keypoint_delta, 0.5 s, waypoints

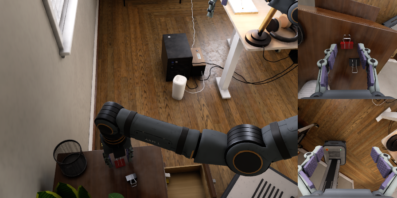R 291 599 972, 0 100 0, 63 0 77, 106. L -90 751 364, 1 100 0, 95 -1 33, 50. Camera 1614, 0 78 63, 100 0 0

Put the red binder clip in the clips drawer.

R500500500501500500501500499 L500510500478500492523500509
